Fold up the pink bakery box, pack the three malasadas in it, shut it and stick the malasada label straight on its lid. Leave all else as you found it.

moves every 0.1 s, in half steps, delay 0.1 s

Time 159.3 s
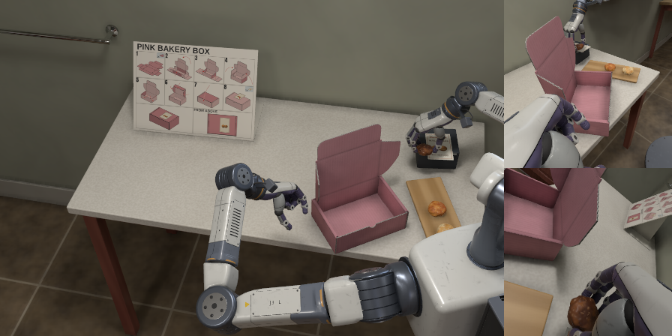C546 R607855608499600492401500515042t517517624i521573626m504575625r488563622l473567609e682803547 L507836528538587467435500424034t515487624i515420625m507457574r490460566l479461559e463822451

R511498391503530500500
R500500377500530500500
R475498399499526501500
R444500434499518501500
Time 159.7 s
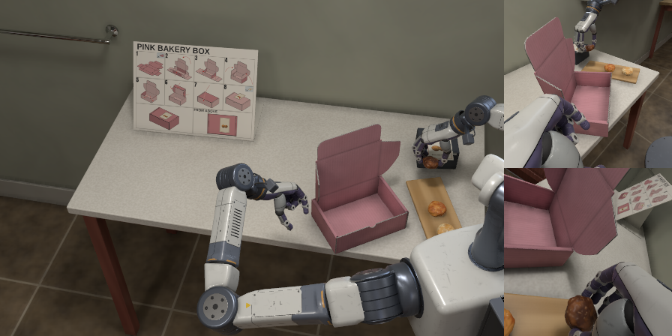C546 R609854590498600494406500535042t517517624i521573626m504575625r488563622l473567609e699798539 L508835527538587467435500424034t515487624i515420625m507457574r490460566l479461559e463823451

R416502454499514501500
R397502455497512500500e434480536
R382500447499510499500
R373498444500510500500
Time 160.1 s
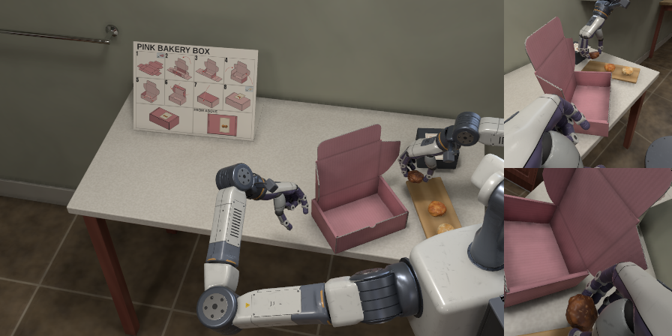C546 R593854578497600493411500545042t517517624i521573626m504575625r488563622l473567609e693795542 L508835528538587467435500424034t515487624i515420625m507457574r490460566l479461559e463823451

R368500442501510501500
R369500446501508501500
R376500450500506500500e385496522
R388502453500506500500e392494513
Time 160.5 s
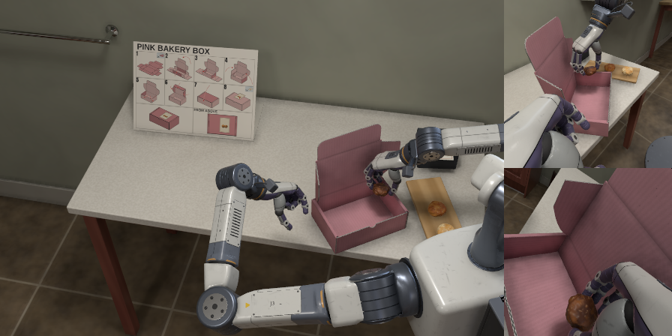C546 R566854567497600494414500551042t517517624i521573626m504575625r488563622l473567609e671794550 L508835528538587467435500424034t515487624i515420625m507457574r490460566l479461559e463823451

R409502461e408498506 Le500498497
R428506469e429508502
R448528481e443518499
R465568487e458538499
